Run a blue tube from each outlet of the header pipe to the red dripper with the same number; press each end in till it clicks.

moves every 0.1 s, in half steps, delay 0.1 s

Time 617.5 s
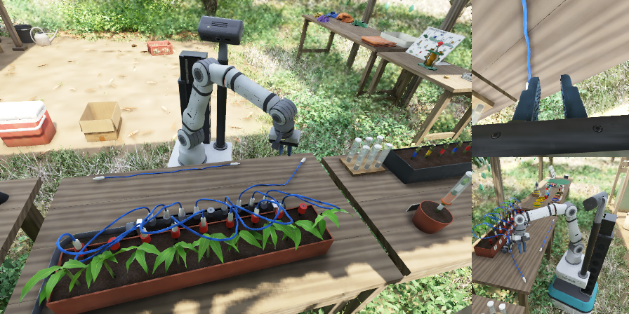C540 R571654448527592529410513542023e486592491

R575526541533516492500
R570528540533514490500
R559536532531512491500
R546542526527512492500
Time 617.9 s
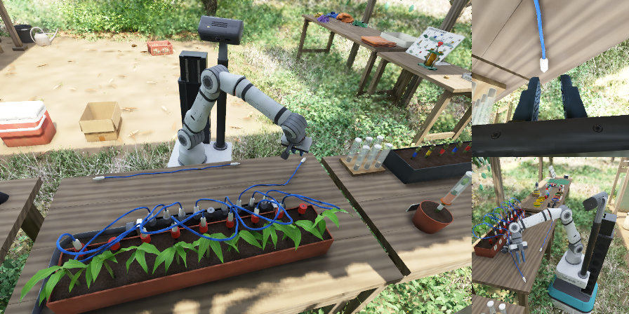C540 R586660456536581547416506554023e494597486

R529544515521510494500
R512542510516506496500
R505534502509504497500
R501524502506502498500
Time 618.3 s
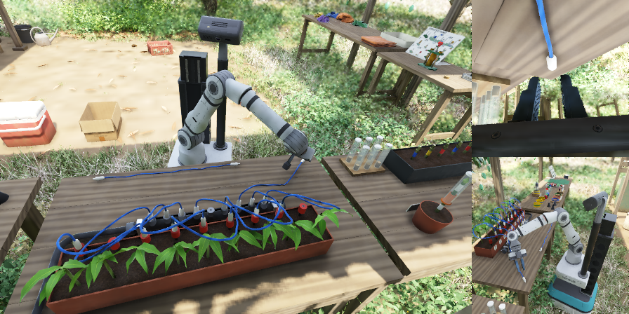C540 R592669459542573555420501560023e498599484

R498510501502502499500
hold
hold
R507504508
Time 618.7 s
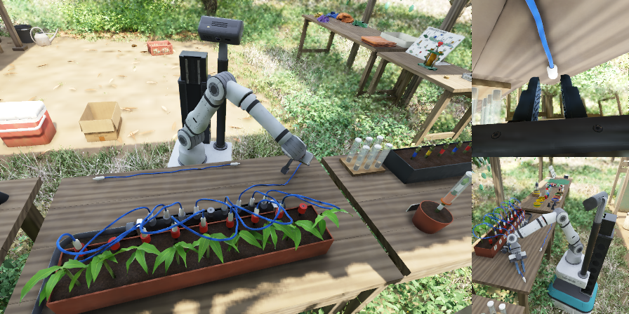C540 R592672460543571556421500561023e498600483

R513510519
R519518529
R519520529
R515522522
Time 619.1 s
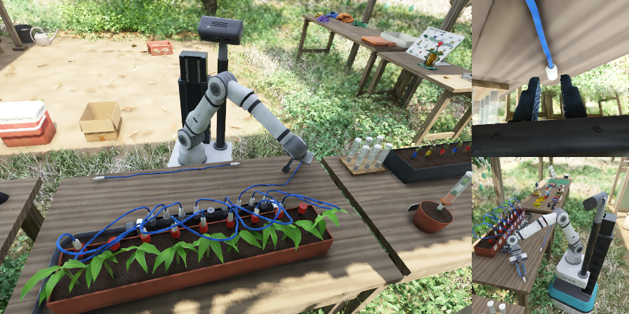C540 R595675464543571556421500561023e500600484

R507522514
R505518507
R503510503
R501504502500498500500
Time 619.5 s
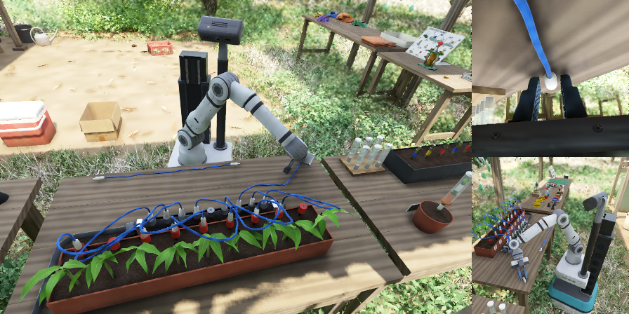C540 R597679467543571556421500561023e501601484

hold
R500502500500500500477
hold
hold
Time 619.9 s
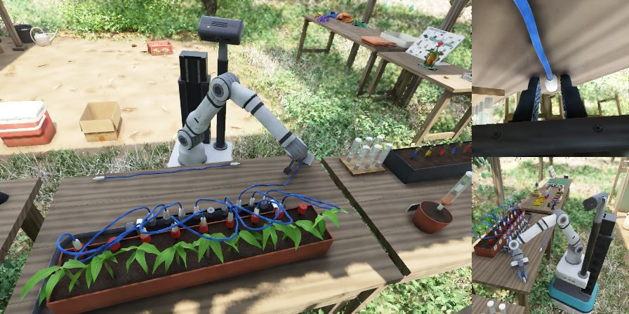C540 R597679467543571556420500560023e502601484

hold
hold
hold
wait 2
R502492499
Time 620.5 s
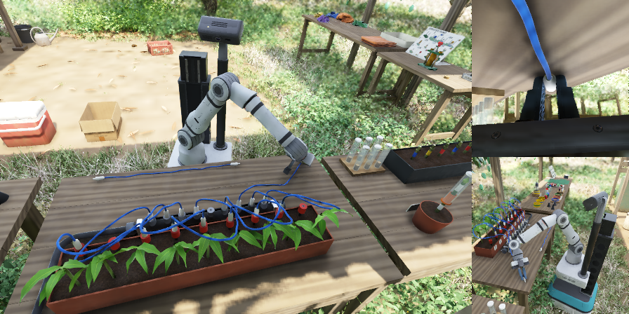C540 R596679467542571557420500560013e502601484

R502482499
R496466495498500501500
R488452490494498502500
R478438480491498503500
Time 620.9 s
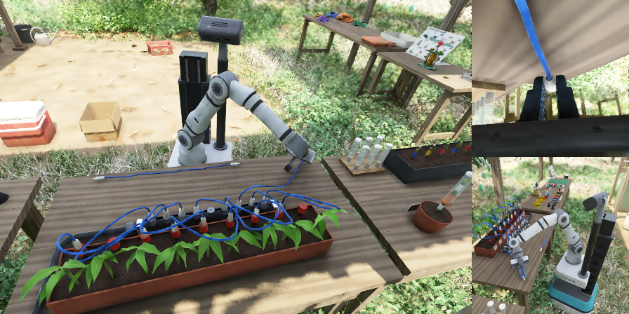C540 R596672466542572555420500560013e499599486

R470428471486496507500
R461426457480496510500
R453424449476496511500
R445424444474494512500
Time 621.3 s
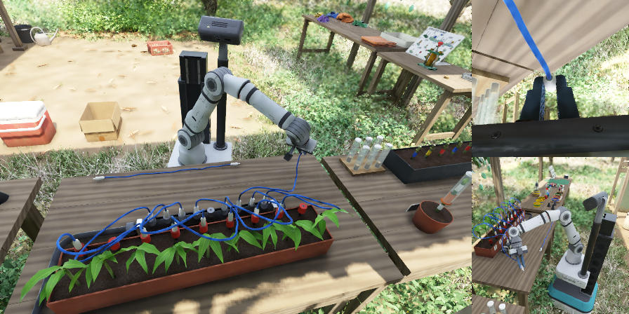C540 R587656457536581546418504557013e494596488

R442424440473494514500
R444424440473494514500
R444424442473494514500
R444424440473494512500
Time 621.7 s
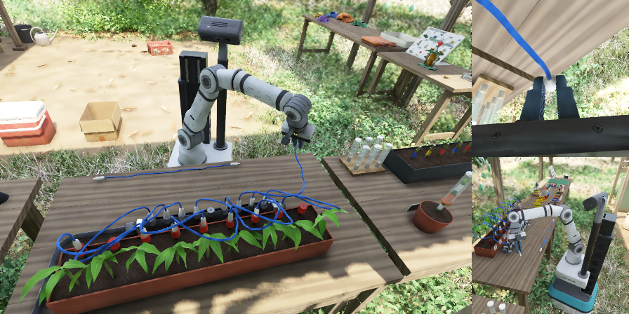C540 R575640444525592530415506553013e490595488

R444422440473492512500
R444424440473492512500
R447426437473494512500
R451430431471494513500
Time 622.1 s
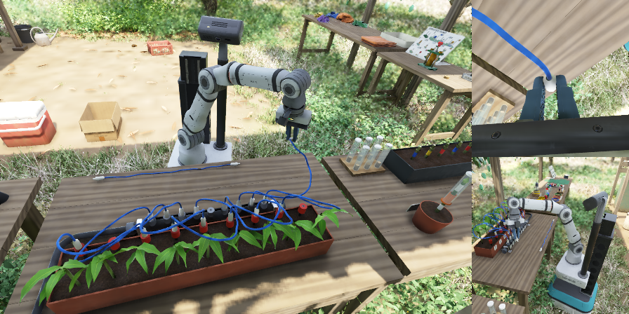C540 R563623431516598511412509546013e490595485

R453440426469494514500
R456456420468494512500
R457468418469494514500
R460480415471494515500
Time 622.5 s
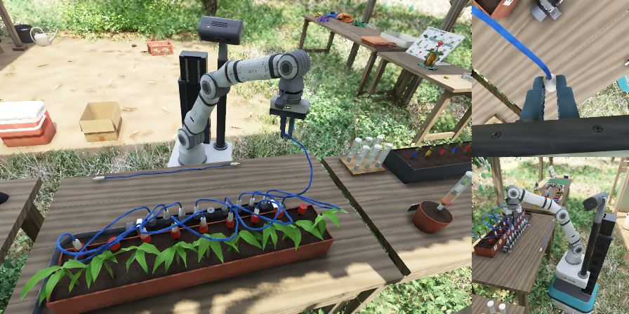C540 R553612414507599489409511540013e492599480

R462488414472494517500
R462490414471494515500
R467492416471494515500
R482496423471492515500
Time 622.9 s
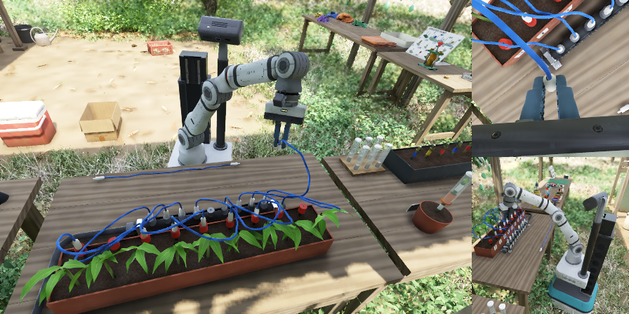C540 R546610397498596471406508534013e494601475

R502502431471492515500
R525510442471494513500
R547520453471494513500
R568532464473494512500
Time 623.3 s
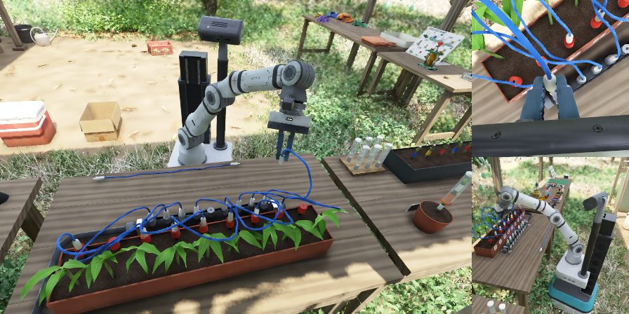C540 R549612382489586449404504527013e499605472

R578544475474494512500
R575556483476494511500
R562562490479494508500
R543566490485496506500
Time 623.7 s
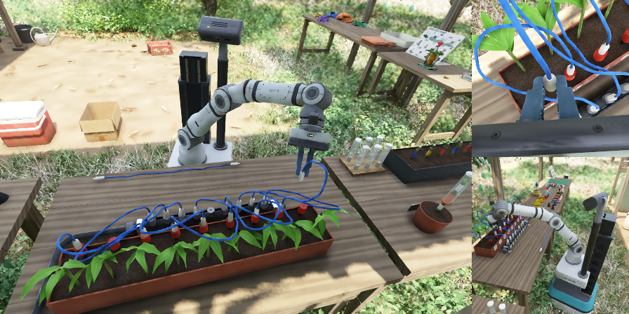C540 R563622378485576436403500523013e505608474

R529566491489498504500
R514558491492498503500
R505544490
R499530492
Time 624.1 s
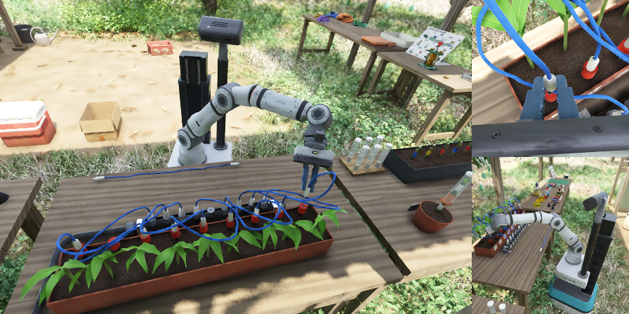C540 R568636376484570430402499521013e506607476

R498522494
hold
R499502498
hold
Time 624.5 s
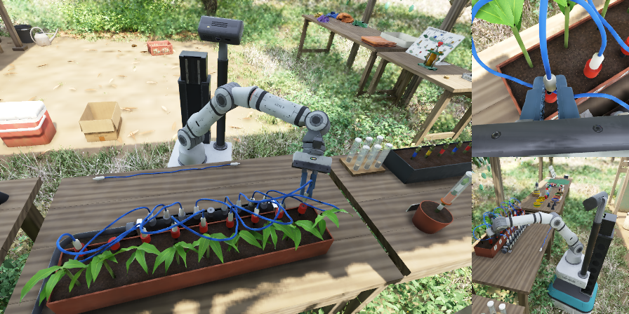C540 R568639375484570430402500521013e506607476

hold
hold
hold
hold
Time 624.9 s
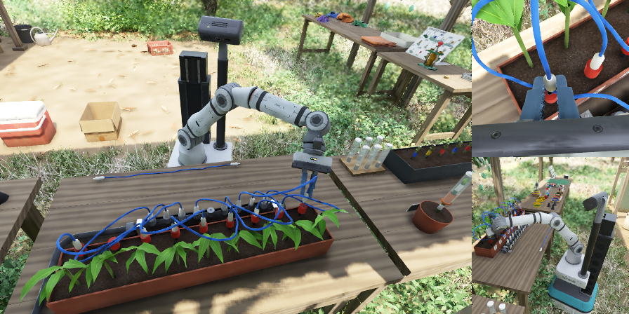C540 R568639375484570430402500521013e506607475

hold
hold
hold
hold
R501504502
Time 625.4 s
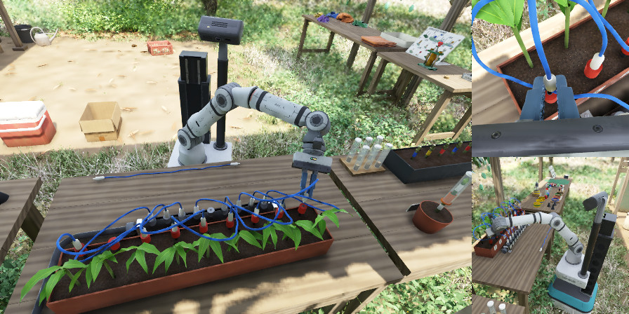C540 R568639375484570430402499521013e506607475

R503510501
R504516500
R504518500
R503516501
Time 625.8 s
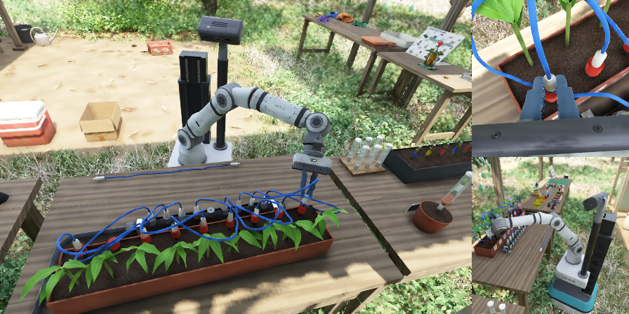C540 R569642375484570430402499521013e506607476

R500514500
R502516499
R504518499
R504518499
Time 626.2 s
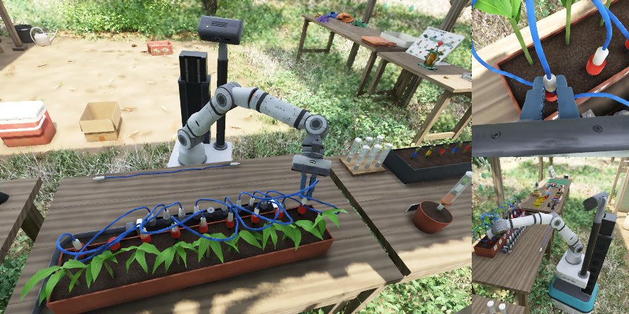C540 R569643375484569429402500522013e506607476

hold
hold
R504514499
R502508499
R502502499
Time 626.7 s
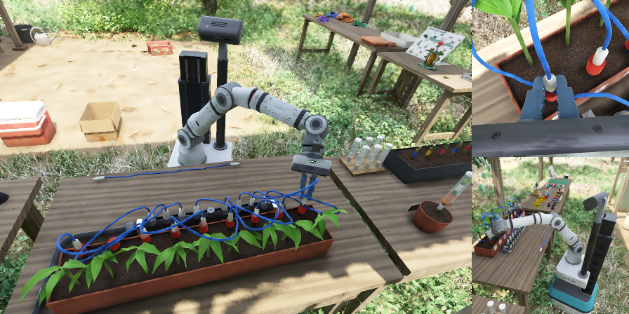C540 R569643375484569429402500522013e506607476

R500492500
R498486501
R496486501
R498492501
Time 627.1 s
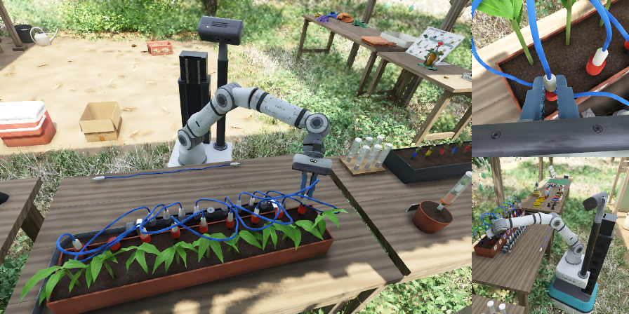C540 R569641375484570430402500521013e506607476

hold
hold
hold
R502506495
R504512492
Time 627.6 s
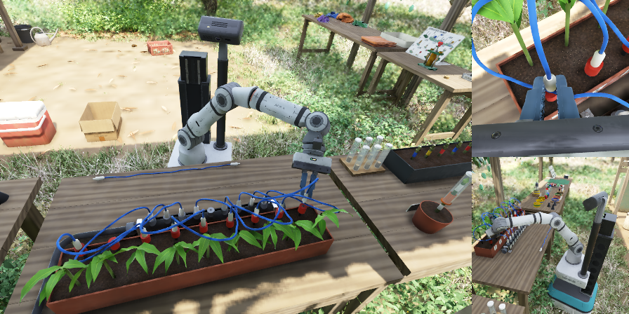C540 R569640375484570430402500521013e506607475

R502516493
R500516496
R499514498
R500510500
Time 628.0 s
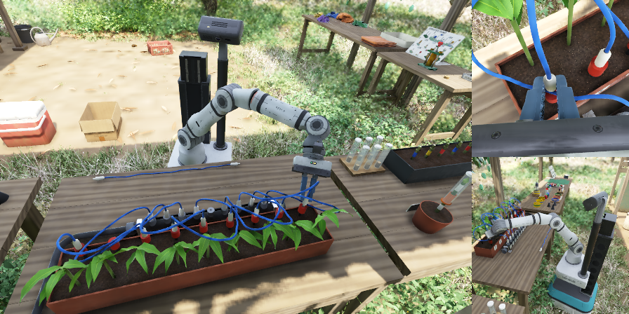C540 R569643374484570430402500521013e507608475

R500508500502500499500
hold
hold
R500504500
R500498500
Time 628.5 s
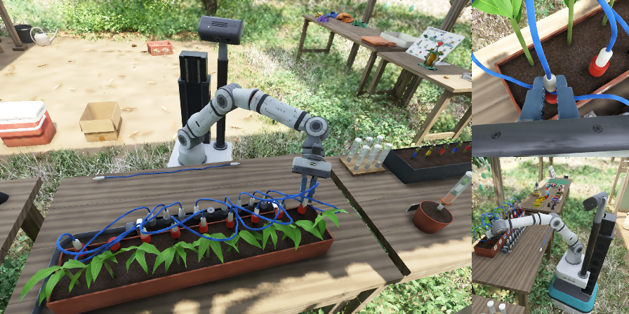C540 R569644374485570430402500521013e507608475

R500490500
R500482500
R498480501
R498486501
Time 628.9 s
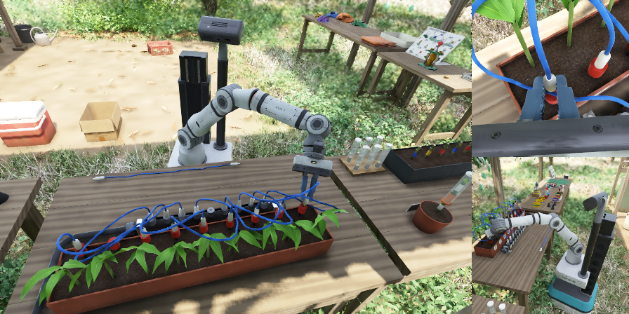C540 R569641374485570431402500521013e507608475

R500492500
hold
hold
hold
R501504504
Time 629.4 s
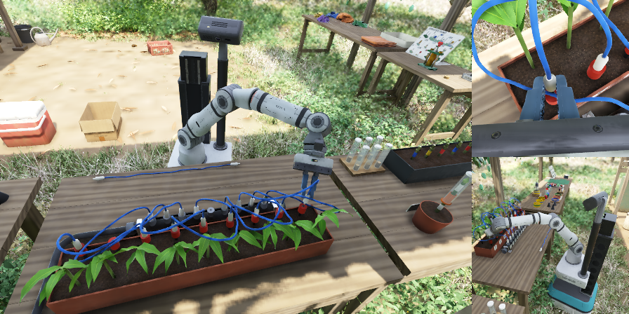C540 R569640374484570431402500521013e507608474

R501508508
R502512510
R502514510
R502516506
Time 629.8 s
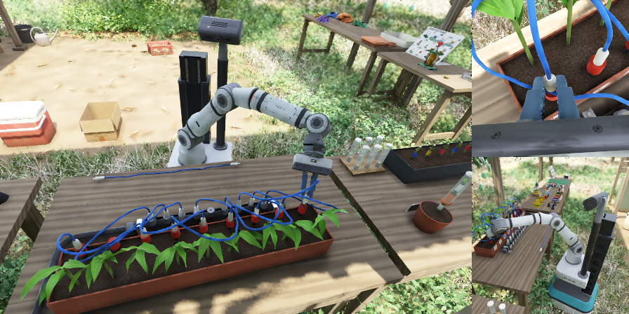C540 R569642376485570431402500521013e506607476

R501514502
R502510499
R502510499
hold
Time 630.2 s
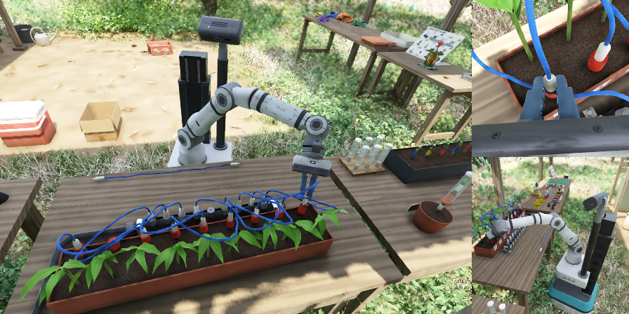C540 R569644376484570430402500522013e506607476

hold
R500506500
R500500500
R500492500
R500484500
R498482501
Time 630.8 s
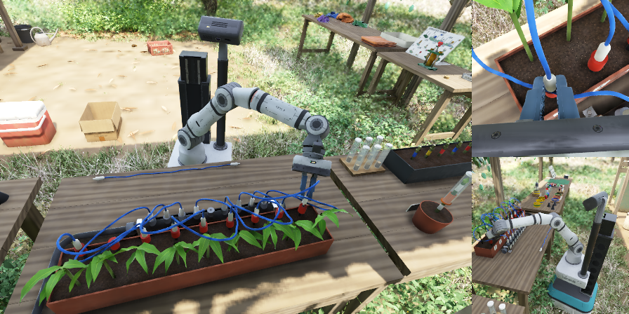C540 R569643376484570431402500521013e506607476

R498486501
R500492500
hold
hold
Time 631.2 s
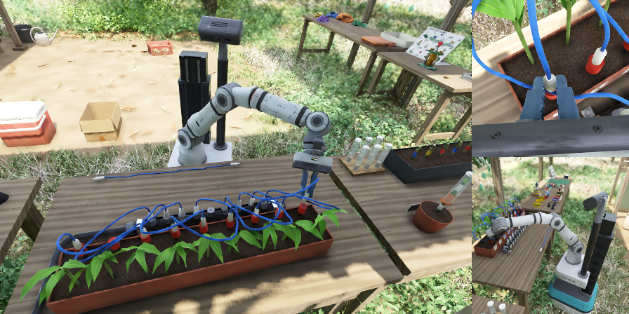C540 R569640376484570431402500521013e506607476

hold
R499502496
R498506490
R498512488
R498514488
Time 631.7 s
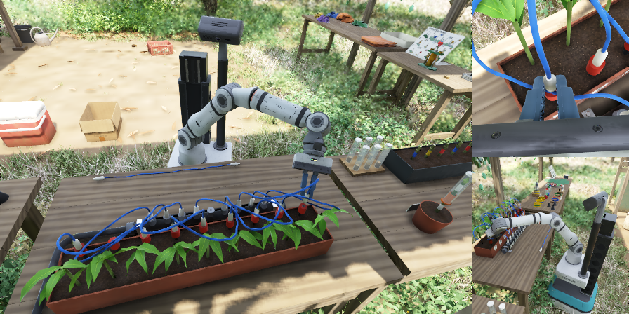C540 R569641374485570431402500521013e507608475

R497512492
R499512496
R500508500
R500508500
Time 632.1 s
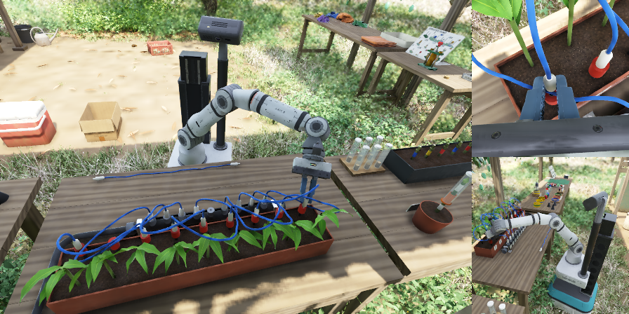C540 R569644373485570430402500521013e507608475

hold
R500510500
hold
hold
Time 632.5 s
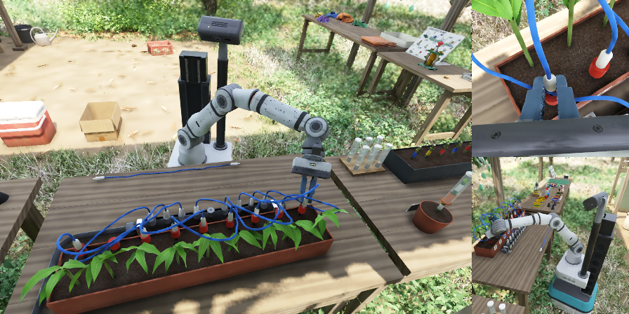C540 R569644373485570430402500521013e507608475

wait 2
R500504500
R500500500
R500492500
R500482500
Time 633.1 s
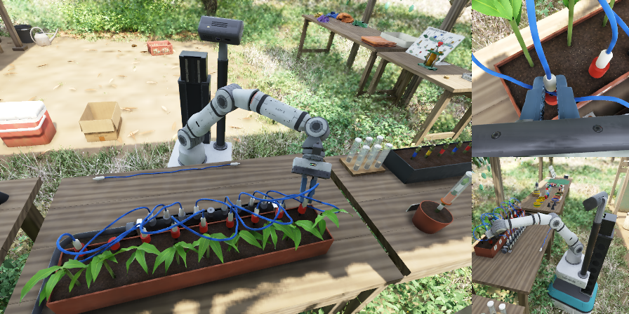C540 R569644373484570431402500521013e507608474

R498480501
R499486503
hold
hold
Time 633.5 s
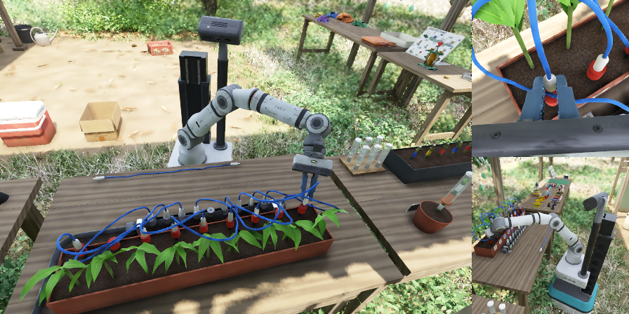C540 R569640373484570431402500521013e507608474

hold
R501506502
R502512506
R502516506
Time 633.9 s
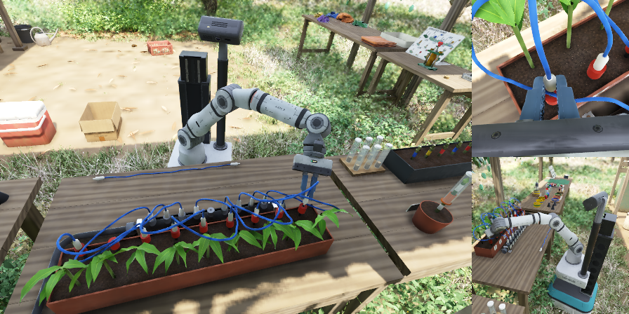C540 R569642374485570431402500521013e507608475

R501516504
R500514500
R500510500
hold
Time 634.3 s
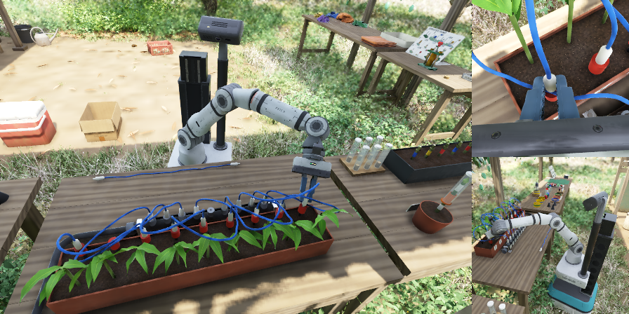C540 R569644374485570430402500521013e507608475

hold
hold
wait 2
R499514498
R499524498498500501500
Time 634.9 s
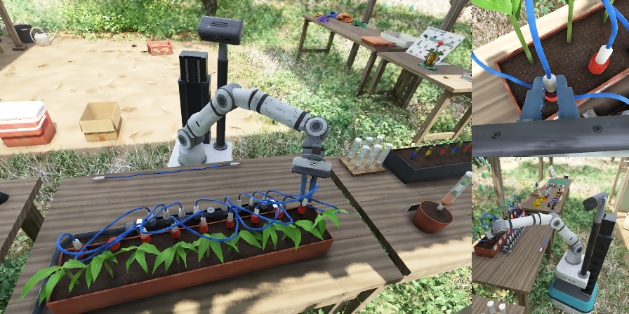C540 R569644374485570430402500521013e506608475

R499534496
R500542494499500503500
R500544494
R499544492
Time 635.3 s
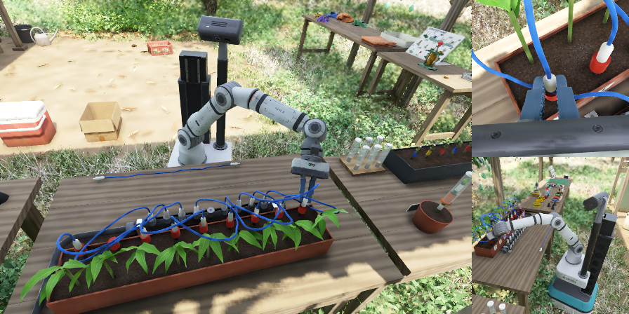C540 R569646375485566427402501521013e506606477

R499544492
R499536492507502502500
R500526494505502502500
R499516496503502503500
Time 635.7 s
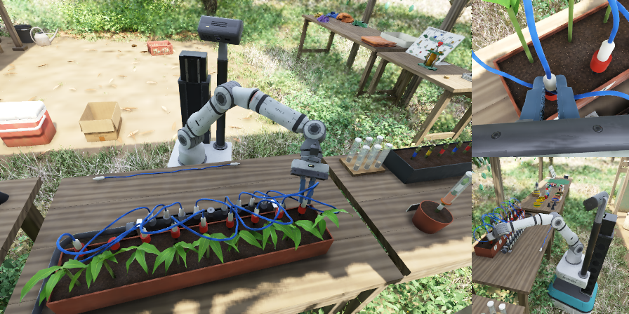C540 R569647375485566427402501521013e506607477

R499506498501500502500
R499496498499500503500
R500494500
hold
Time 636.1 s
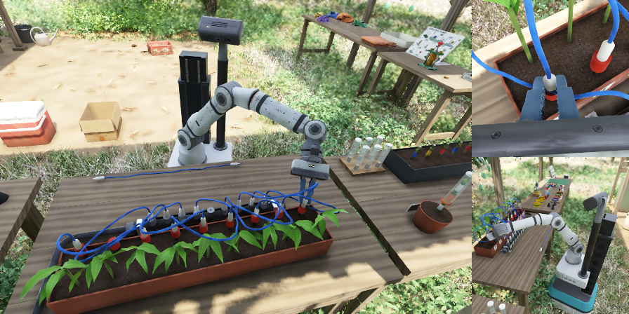C540 R569647375484566427402499521013e506607477

hold
R500494500498500501515
hold
hold
hold
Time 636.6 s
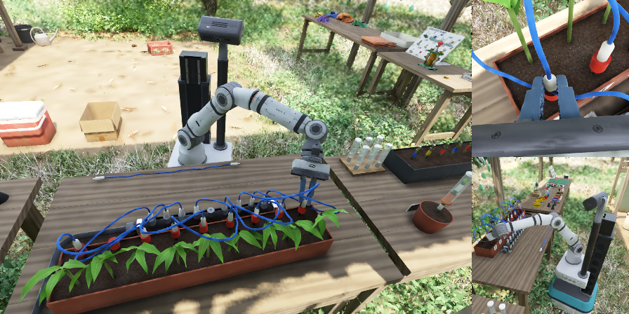C540 R569646375483566427402499521023e506607477

hold
hold
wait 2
R500494506
R502486516
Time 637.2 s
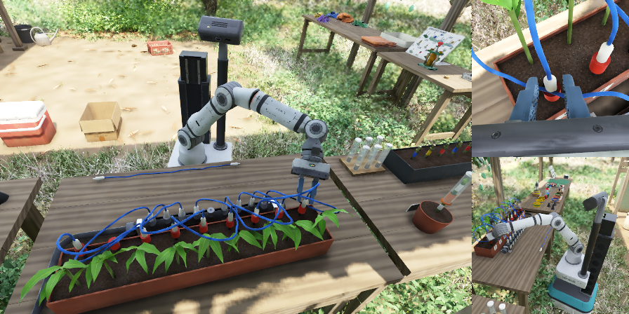C540 R569646375483566426402499521028e506607477

R504474533503502497500
R505466543506506493500
R504458556512510487500
R503456565517512483500
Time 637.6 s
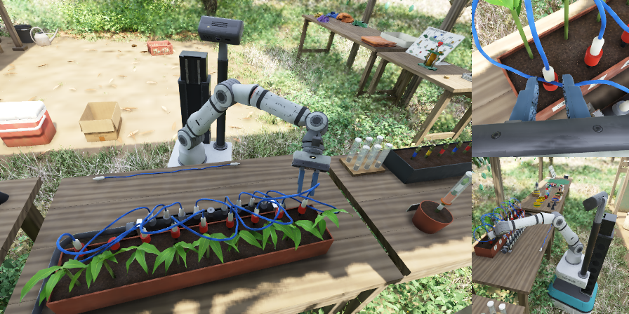C540 R570640382484569429403502524028e505604481

R498454569520514480500
R495460568523516476500
R486470565525516476500
R474486563525518476500
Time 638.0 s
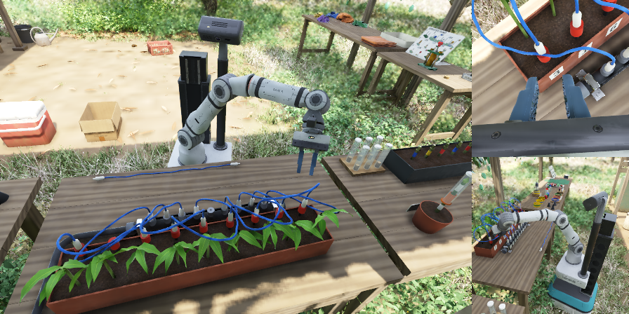C540 R570631395488579440407511534028e502601484

R463504556523518476500
R454518553523516476500
R444528551525516476500
R441532549525518476500
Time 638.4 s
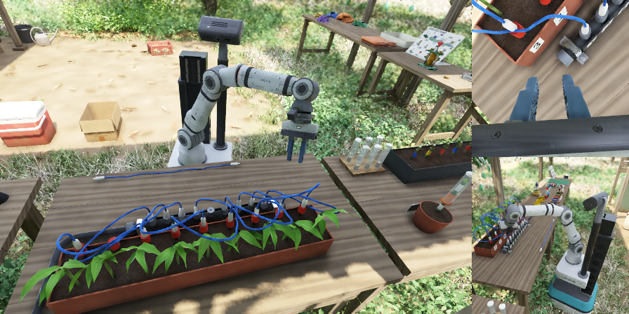C540 R563631408497590456415520548028e491595490

R441534547525518476500
R441534549525516476500
R441532549525516476500
R443532547523518476495
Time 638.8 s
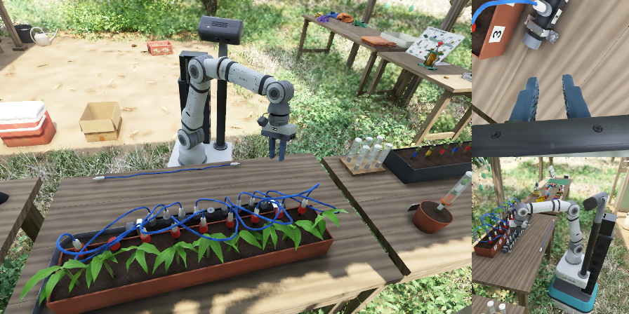C540 R550639419509596473427525563028e476588499

R443532547523518476500
R443532549525516476500
R443532547526516478500
R443530547524516478500
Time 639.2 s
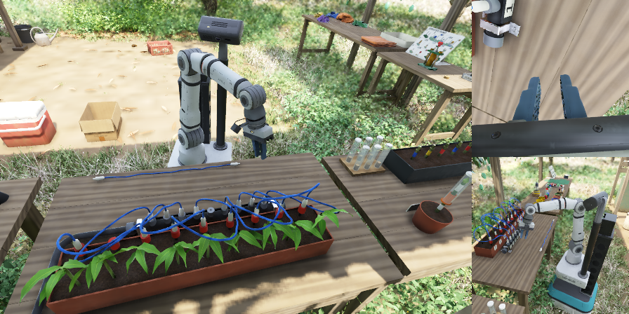C540 R536646430527596490442524578023e461585511

R443530547523516476500
R443530547525516476500
R444530544525518476500
R445528546524518478500
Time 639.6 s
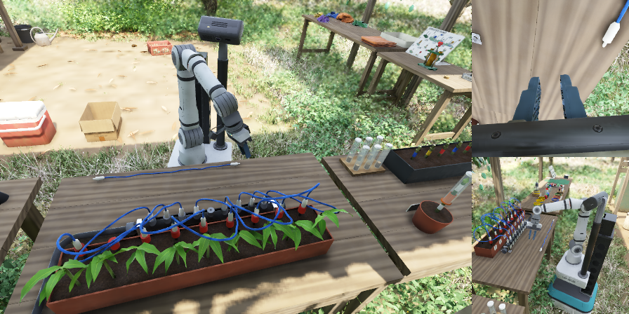C540 R523653440543590503457518588023e455586522

R445530546524516478500
R447532541524514478500
R457538533522514479500
R469544526519514482500
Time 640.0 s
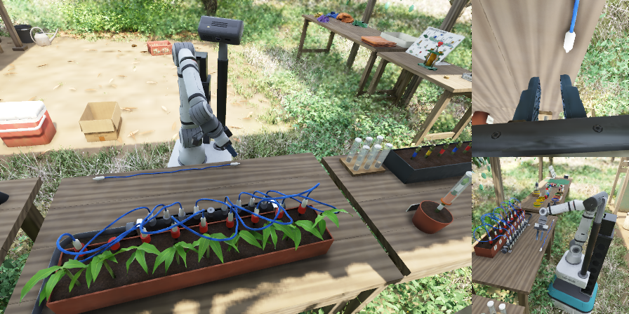C540 R511660450559580511471508595023e455586530

R480548516514510486500
R490544508511508490500
R497536503508506493500
R501524502505502496500
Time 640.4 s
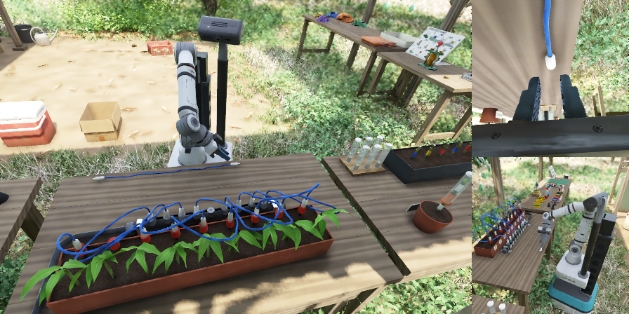C540 R508668453568572514478502598023e456586528

R500510500502500499500
R500502500
hold
hold
